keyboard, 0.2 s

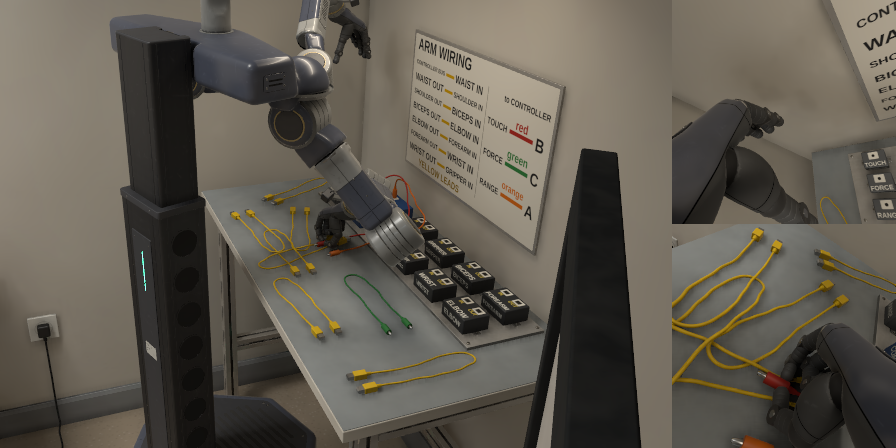R -1 839 1622, -20 97 -11, -50 0 87, 2, tips 19 34 106, 19 57 107, 7 45 63, -10 42 56, -22 42 51. L 59 424 1956, 0 100 0, -74 0 -67, 96, tips 15 12 123, 21 -106 124, 4 -106 125, -13 -107 122, -28 -104 102. Base. Camera 1637, 1 43 90, 100 -3 0

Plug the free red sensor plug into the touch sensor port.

R> r9 x2
